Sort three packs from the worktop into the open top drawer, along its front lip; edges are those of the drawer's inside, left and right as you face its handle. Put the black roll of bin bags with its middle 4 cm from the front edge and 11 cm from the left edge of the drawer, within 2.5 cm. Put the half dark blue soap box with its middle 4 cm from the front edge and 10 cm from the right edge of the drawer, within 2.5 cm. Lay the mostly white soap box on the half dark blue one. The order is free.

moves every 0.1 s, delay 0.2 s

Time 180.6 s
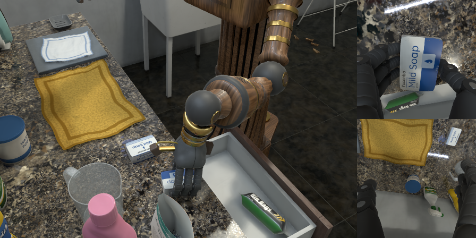C542 R436581459500600500567500426126t500425645i523574647m500574647r477574647e469552532 L501677390478597493479503598054t500540645i523469646m500469647r477469646e566649456

L535503536500494500500
L535506535501493500500
L536507533502493500500
L538508532502493500500
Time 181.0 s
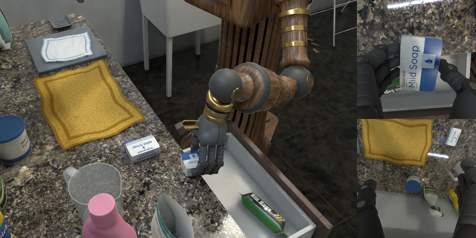C542 R436581459500600500567500426126t500425645i523574647m500574647r477574647e469552532 L514676405477597487470506595054t500540645i523469646m500469647r477469646e588655462

L538509531502493499500
L537511530503494499500
L530515525504495499500
L522519519504495499500
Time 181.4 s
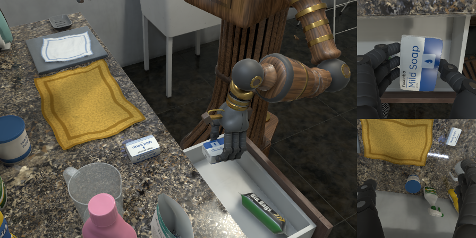C542 R436581459500600500567500426126t500425645i523574647m500574647r477574647e469552532 L528679417479597486461504592054t500540645i523469646m500469647r477469646e615650464

L513520510503496499500
L505516504502497499500
L501509501
hold
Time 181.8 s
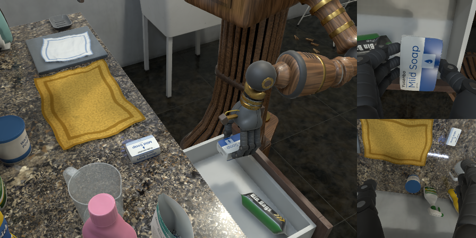C542 R436580459500600500567500426126t500425645i523574647m500574647r477574647e469552532 L540687428481598490453500589054t500540645i523469646m500469647r477469646e630640466

hold
hold
L500510501
L499522502
